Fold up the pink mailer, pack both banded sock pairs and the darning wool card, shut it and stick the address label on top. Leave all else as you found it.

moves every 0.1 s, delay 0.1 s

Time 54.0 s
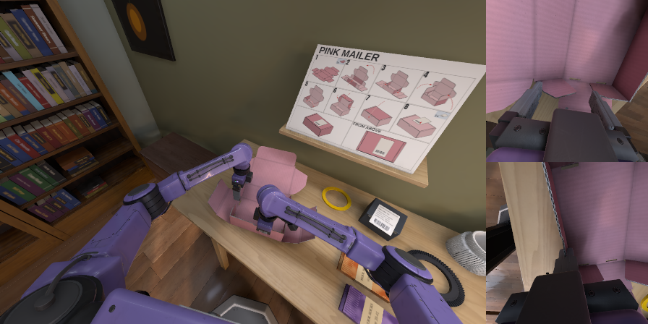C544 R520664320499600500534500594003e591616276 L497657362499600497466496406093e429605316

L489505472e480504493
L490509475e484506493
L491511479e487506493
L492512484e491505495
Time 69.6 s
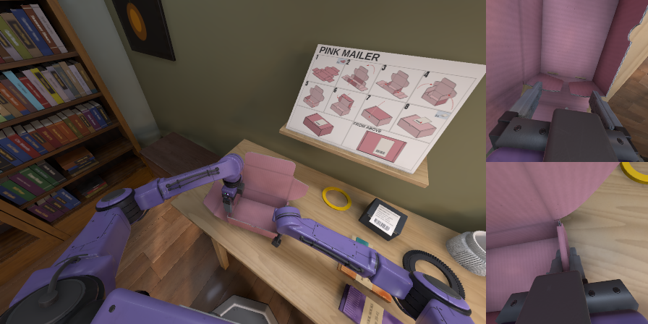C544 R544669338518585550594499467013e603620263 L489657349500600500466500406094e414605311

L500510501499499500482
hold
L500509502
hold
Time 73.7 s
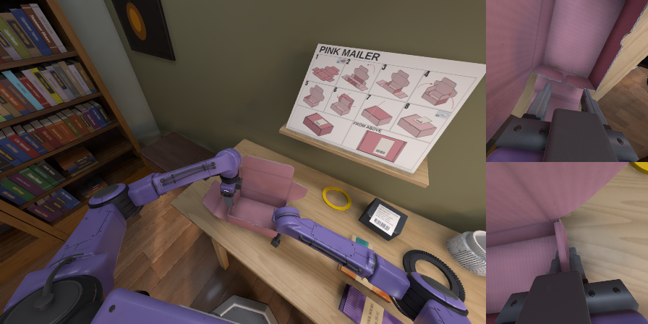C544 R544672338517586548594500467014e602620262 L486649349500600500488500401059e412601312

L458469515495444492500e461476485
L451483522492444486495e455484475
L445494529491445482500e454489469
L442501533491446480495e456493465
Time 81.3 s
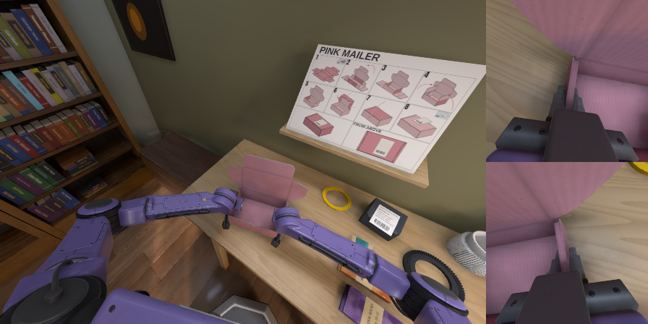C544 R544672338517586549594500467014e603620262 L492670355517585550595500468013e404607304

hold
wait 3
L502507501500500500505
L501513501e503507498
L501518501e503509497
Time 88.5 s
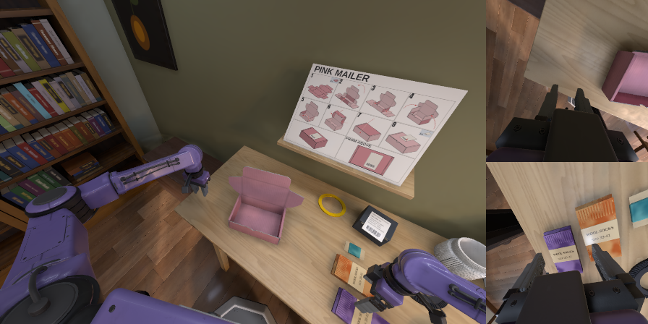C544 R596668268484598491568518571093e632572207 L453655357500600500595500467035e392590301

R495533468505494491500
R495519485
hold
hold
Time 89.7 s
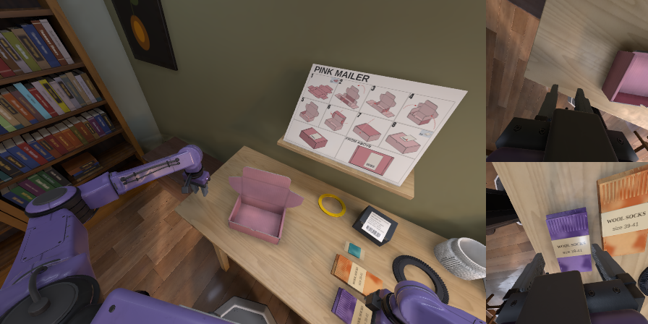C544 R595677257493600493563509577093e631568204 L453655357500600500595500467035e391590301

hold
hold
R503508500502499498500
R505516500504499496500
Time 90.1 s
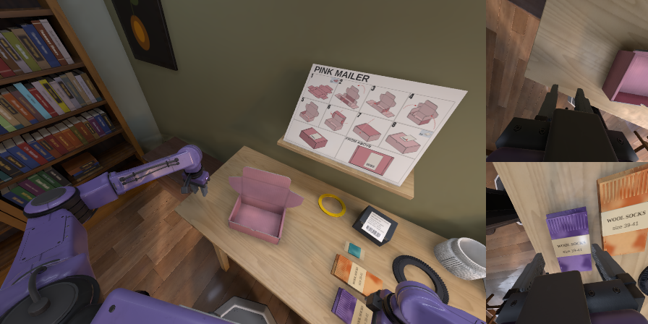C544 R596677256493600494563509577093e631568204 L453655357500600500595500467035e391590301

R507523499505499495500
R507525500505499495500
R506525500504499496500
R503523500
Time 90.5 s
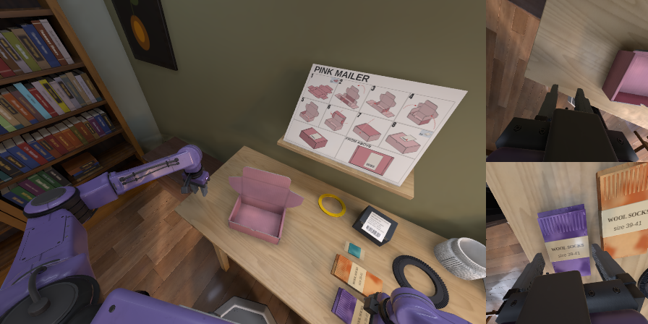C544 R598684256499600498563502578093e631571206 L453655357500600500595500467035e391590301

R501519500
R500515500
R500510500
hold
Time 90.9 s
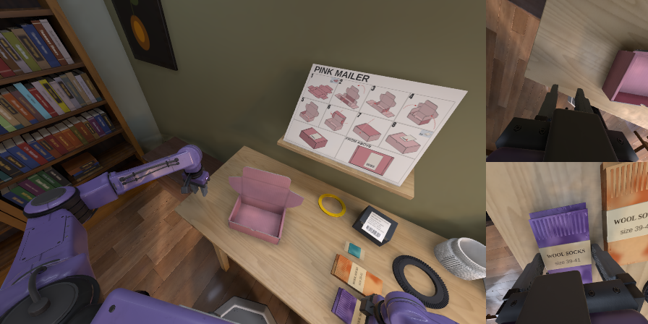C544 R598690256500600500562500578093e632575208 L453655357500600500595500467035e391590301

R500502500
hold
hold
R500501500500500500477
hold
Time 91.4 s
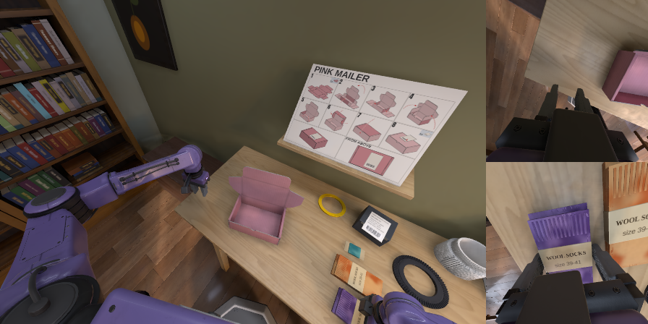C544 R598691256500600500562500578093e632576208 L453655357500600500595500467035e391590301

hold
R500502500
R500500500
hold
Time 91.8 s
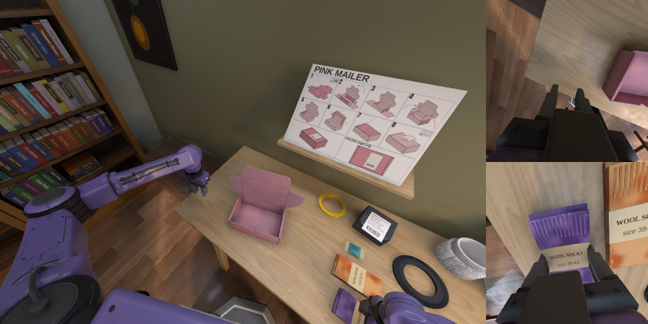C544 R598691256500600500562500578072e632576208 L453655357500600500595500467035e391590301

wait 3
R500491500 L501500500
R500482501499501501500 L502501501
R500467501497501504500 L502501501500501500500
R500456501494501507500
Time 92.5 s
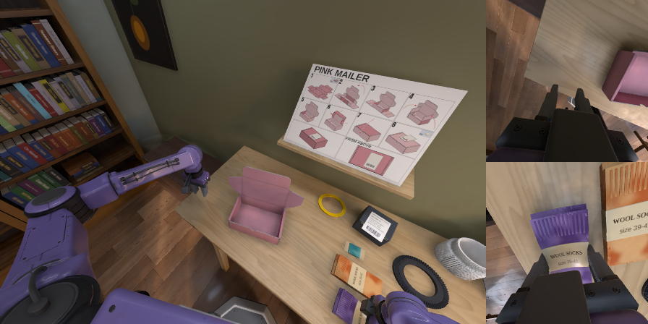C544 R598688256499600499563501578071e632575207 L453655357500600500595500467035e391590301

R500448500491500510500
R500448500491500511500
R499461500493499509500
R499478500
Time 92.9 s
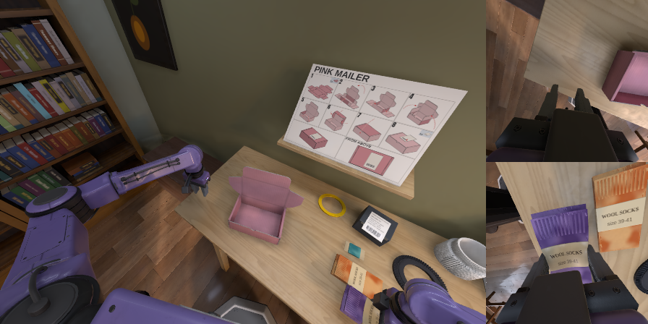C544 R599672257490599491562513577071e630566202 L453655357500600500594500467035e392590301

hold
R499497500499500501500
hold
hold
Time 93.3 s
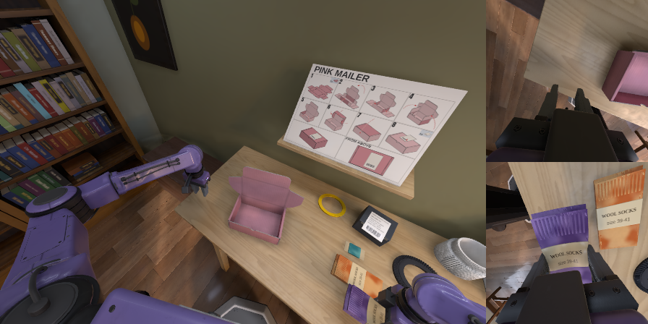C544 R598669256487598489562517577071e629564200 L453655357500600500594500467035e392590301

R498499504
R492495525501498499500
R484490549501496499500
R475486566502495498500
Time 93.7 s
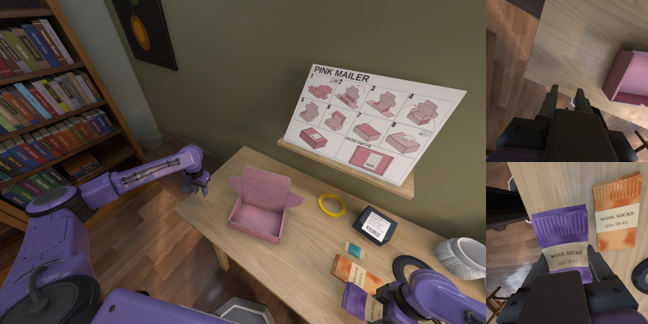C544 R597668260487599489561517578071e630565202 L453655358500600500594500467035e392590301

R468485573502494498500
R462484570503494498500
R457483565503494498500e497553561
R456483559503494498500 L499500499
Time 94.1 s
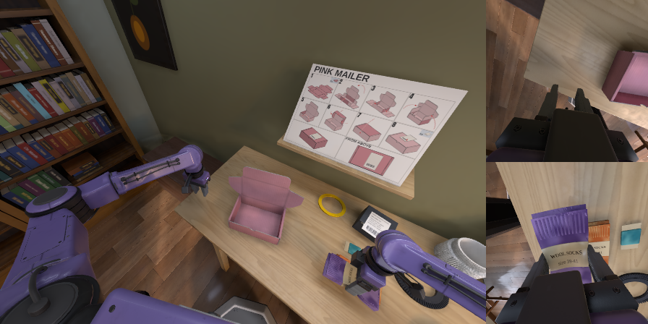C544 R587663282490599490556514582071e633581216 L453655357500600500594500467035e391590301

R455483556503494498500
R457483556503494498500
R457484556503494498500
R455486556503494498500e471523564
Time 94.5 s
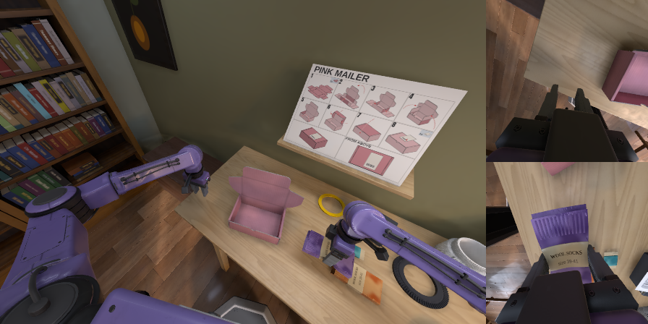C544 R573658301492599492551511585071e629595237 L453655357500600500594500467035e391590301

R452490553503494498500e466519563
R446495548503494498500e461517560
R440499542504494498500e457513557
R435503537504494498500e452513553
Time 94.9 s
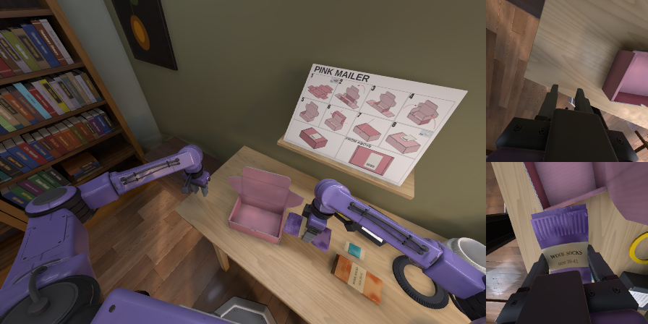C544 R557655317495600494545508589071e619602257 L453655357500600500594500467035e391590301

R432505534504494498500e448511549
R431507532503494498500e443510545
R430507532503494498500e440507541
R430508532503494498500e436505537
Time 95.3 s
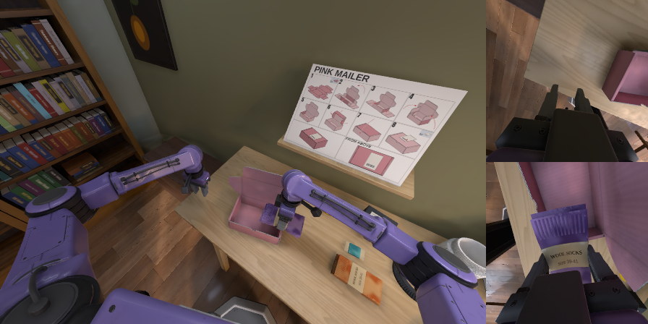C544 R536657328498600496539504592071e603605274 L453655357500600500594500467035e392591301

R434507530503494498500e436503531
R452505521503495499500
R473503511
hold
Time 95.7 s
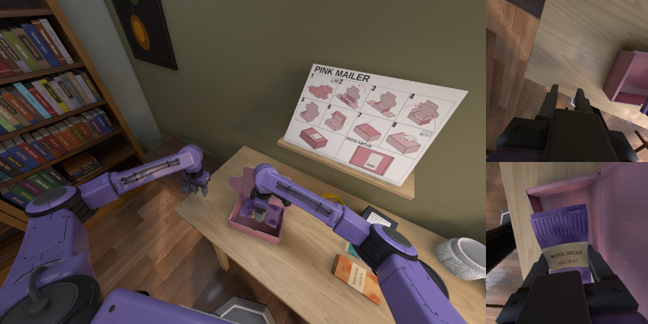C544 R517659337501600499534501594071e583606284 L453655357500600500594500467035e392590301

R498501501
hold
hold
hold
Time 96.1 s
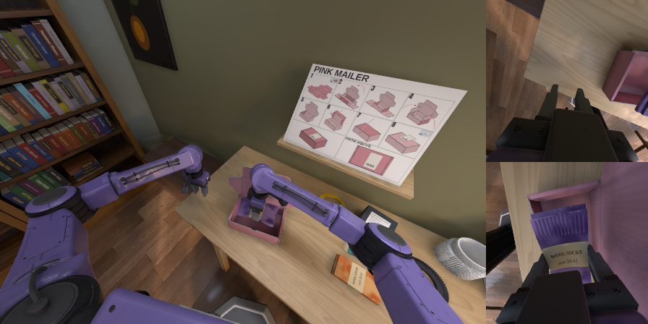C544 R515659338500600500533500594071e580606286 L453655357500600500594500467035e391590301

R502516504
R504532507
R505546509e489518493
R504551510e487520492
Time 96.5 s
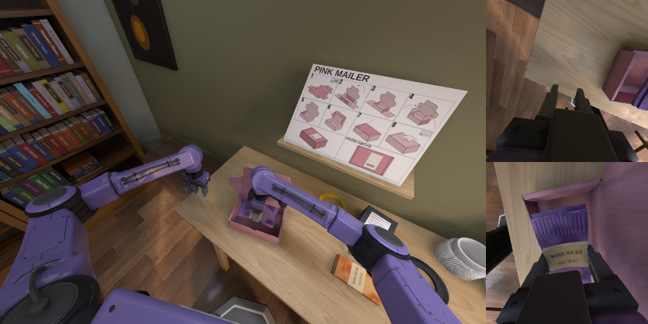C544 R516665339500600499533501594071e580608285 L453655357500600500594500467035e392590301

R503554508e485521492
R502553506e485518492
R502544503e487514494
R501534502e490510495
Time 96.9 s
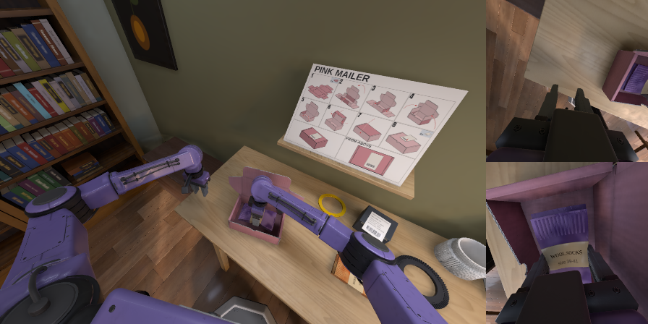C544 R517681342500600499533501594071e575614283 L453655357500600500594500467035e392590301

R501523501e493507496
R500515500
hold
R500504500500501500523
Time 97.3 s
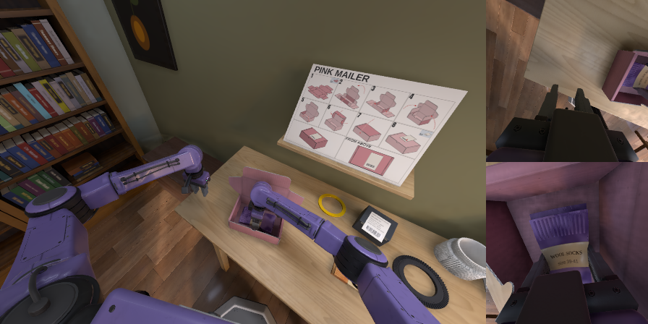C544 R517689342500600499533501594071e572616281 L453655357500600500594500467035e392590301

hold
hold
R500500500
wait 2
R500489499
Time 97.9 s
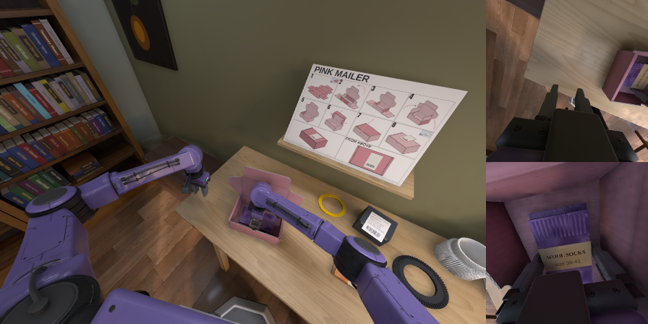C544 R517690342500600499534501594094e572617281 L453655357500600500594500467035e392590301

R500477499
R500461498e514490504
R499452496e516487505
R498445494e516484506
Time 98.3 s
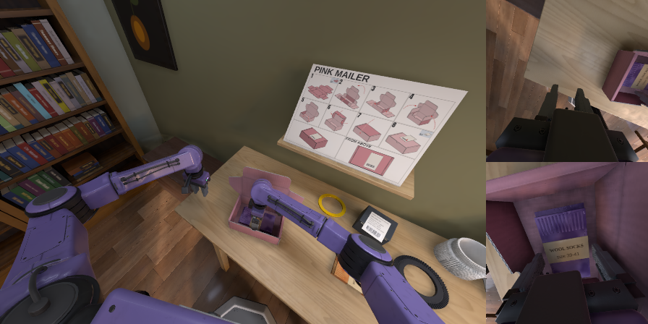C544 R517682342500600500534500594094e574615282 L453655357500600500594500467035e392590301

R502445492500500500500e518482506
R518455485500501500500e531486498
R539469477500503500500e547491487
R555481470499505500500e558494476
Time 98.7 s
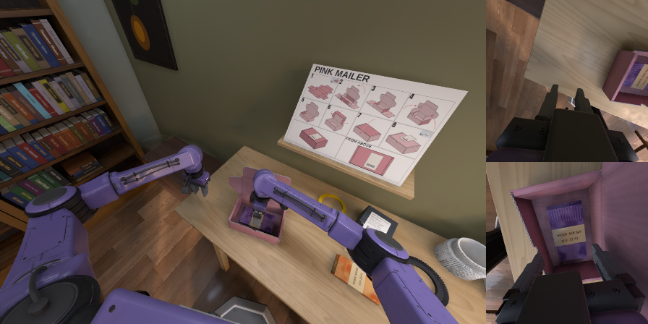C544 R519666339500600501534500594094e581610283 L453655357500600500594500467035e392590301

R563486467499506500500e561494469
R565489465499506500500e559492464
R564490464499506500500e557491459
R563493464499505499500e553490455
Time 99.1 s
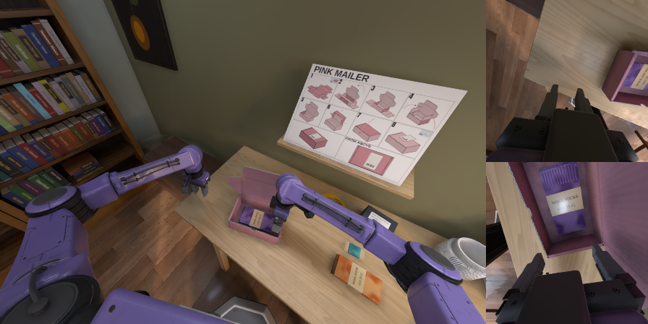C544 R538661329499600501540499592094e599608275 L453655357500600500594500467035e391590301

R563497462499506499500e549489451
R563502461499506500500e545488446
R563505460499506500500e541485443
R562508459499506500500e537482440
